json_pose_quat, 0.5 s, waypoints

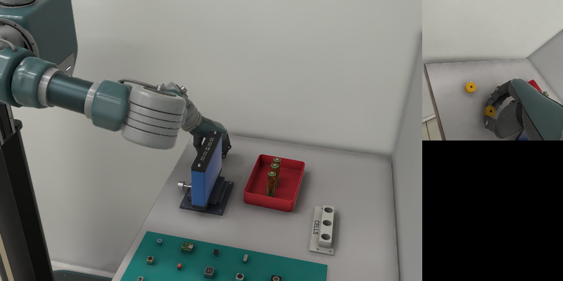R 423 164 816, 1 1 -100, 84 54 2, 17, tips 15 31 123, 23 63 125, 6 62 125, -10 41 63, -21 39 58. Base. Camera 655 -917 1568, -18 83 -54, 98 21 0
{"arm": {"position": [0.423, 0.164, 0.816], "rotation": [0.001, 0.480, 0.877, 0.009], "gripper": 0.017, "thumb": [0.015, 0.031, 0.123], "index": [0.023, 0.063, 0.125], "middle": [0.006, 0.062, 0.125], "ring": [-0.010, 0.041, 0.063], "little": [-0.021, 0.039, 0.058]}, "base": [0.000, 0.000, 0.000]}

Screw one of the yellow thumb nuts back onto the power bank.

{"arm": {"position": [0.423, 0.162, 0.862], "gripper": 0.002, "thumb": [0.017, 0.044, 0.119], "index": [0.023, 0.055, 0.123], "middle": [0.006, 0.055, 0.123], "ring": [-0.010, 0.041, 0.058], "little": [-0.021, 0.039, 0.053]}}
